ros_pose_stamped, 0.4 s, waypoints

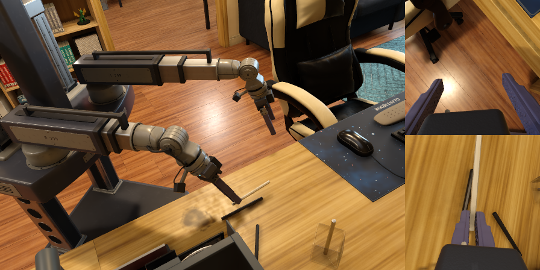R 641 -164 46, 62 -1 -78, 67 -51 54, 7. L 689 227 8, 34 3 -94, 17 -99 3, 80. Camera 793 -670 721, -31 71 -64, 95 30 -12
right_pose: {position: {x: 0.6414, y: -0.1639, z: 0.0460}, orientation: {x: 0.822, y: 0.464, z: 0.284, w: 0.169}}
right_gripper: {position: 0.0073}
left_pose: {position: {x: 0.6887, y: 0.2274, z: 0.0082}, orientation: {x: -0.981, y: -0.086, z: -0.173, w: 0.002}}
left_gripper: {position: 0.0800}

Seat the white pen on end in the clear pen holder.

right_pose: {position: {x: 0.6917, y: -0.1744, z: 0.0734}, orientation: {x: 0.728, y: 0.552, z: 0.214, w: 0.344}}
right_gripper: {position: 0.0000}
left_pose: {position: {x: 0.6887, y: 0.2274, z: 0.0084}, orientation: {x: -0.981, y: -0.086, z: -0.173, w: 0.001}}
